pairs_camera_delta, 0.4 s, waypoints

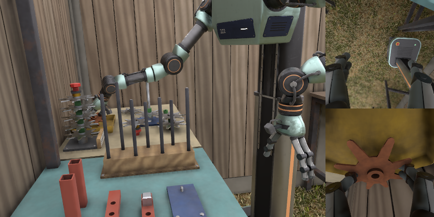R -370 55 1325, -50 72 48, -49 22 -84, 84, tips 0 -54 145, 12 44 147, -12 52 146. L 354 155 730, 5 96 26, -36 -22 91, 126, tips 0 75 145, 12 -74 147, -12 -74 147. Base. Camera 422, -5 -97 -25

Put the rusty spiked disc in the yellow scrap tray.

R: position x=+3 y=+16 z=+3 rotation rx=+0.1 ry=+0.0 rz=+0.0 grip=-15 thumb thumb_x=+0 thumb_y=+27 thumb_z=-2 index index_x=+0 index_y=-17 index_z=-2 middle middle_x=+0 middle_y=-25 middle_z=-1 | L: position x=+0 y=+0 z=+0 | base forward=+0 left=+0 turn_left=+0.0
